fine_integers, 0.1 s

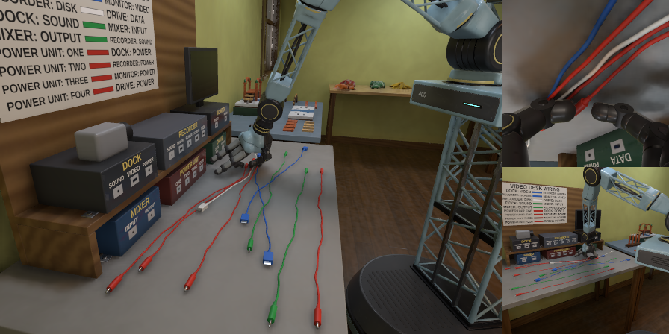R 725 -205 8, 24 -39 -89, 94 33 11, 18, tips 0 -24 155, 30 121 160, 0 17 157, -30 121 160. Camera 847 884 421, -12 -93 -35, -99 12 2
72543,-20482,825,15853,21741,-2394,1760,0,-2351,15536,3034,12137,16006,0,1740,15702,-3034,12136,16007

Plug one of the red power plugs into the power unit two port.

72683,-20314,-20,15824,21702,-2263,2153,0,-2792,15777,3034,12449,15698,0,1634,16013,-3034,12448,15699
